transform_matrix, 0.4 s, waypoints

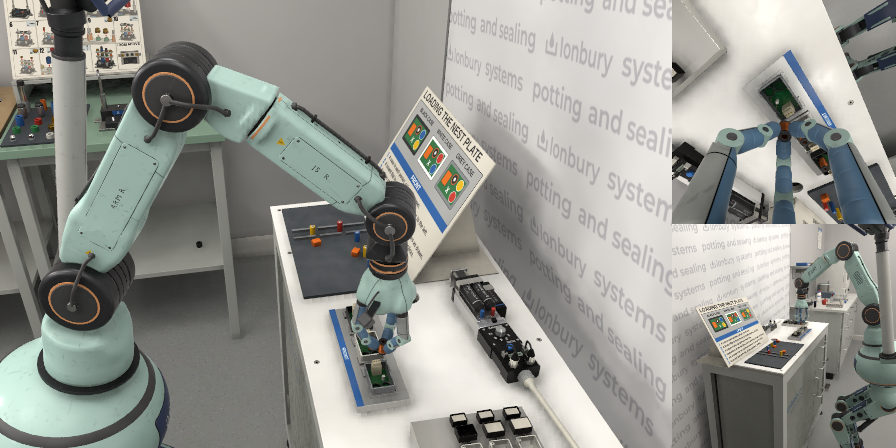R 425 -115 85, -1 1 -100, -42 91 1, 11, tips 0 -13 146, 12 7 146, -11 6 146. Base. Camera 185 -920 845, 17 83 -53, 98 -20 0
matrix: -0.907 -0.421 -0.006 0.425 -0.421 0.907 0.011 -0.115 0.001 0.013 -1.000 0.085; gripper: 0.011; thumb: 0.000 -0.013 0.146; index: 0.012 0.007 0.146; middle: -0.011 0.006 0.146
base: 0.000 0.000 0.000

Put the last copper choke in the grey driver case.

matrix: -0.907 -0.421 -0.008 0.422 -0.421 0.907 0.003 -0.139 0.006 0.006 -1.000 0.064; gripper: 0.000; thumb: 0.000 -0.009 0.144; index: 0.007 0.005 0.143; middle: -0.006 0.003 0.144
